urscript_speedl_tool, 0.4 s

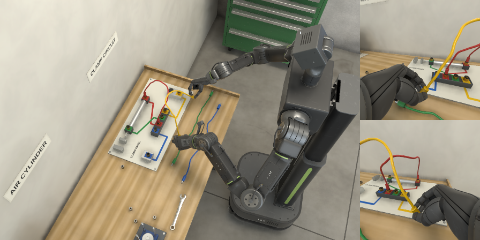R 48 1485 1050, -31 79 -53, -86 0 51, 8, tips 12 28 104, 19 49 105, 4 47 105, -9 36 47, -18 35 43. L -21 1483 810, -14 79 60, 97 0 23, 8, tips 12 -28 104, 19 -49 106, 5 -48 105, -9 -35 47, -18 -35 43. Base. Camera 1600, -1 85 52, 100 1 0

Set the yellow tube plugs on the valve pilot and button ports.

speedl(in_tool([-0.001, 0.000, -0.001, 0.00, 0.00, 0.00]), a=5) # right
rq_move(255) # right
set_thumb([0.000, 0.000, 0.000]) # right
set_index([0.000, 0.000, 0.000]) # right
set_middle([0.000, 0.000, 0.000]) # right
set_ring([0.000, 0.000, 0.000]) # right
set_little([0.000, 0.000, 0.000]) # right
speedl(in_tool([0.001, 0.001, 0.000, 0.00, 0.00, 0.00]), a=5) # left
rq_move(255) # left
set_thumb([-0.003, 0.000, 0.000]) # left
set_index([0.001, 0.002, -0.002]) # left
set_middle([0.000, 0.000, 0.000]) # left
set_ring([0.000, 0.000, 0.000]) # left
set_little([0.000, 0.000, 0.000]) # left
set_base([0.069, -0.170, 0.171])
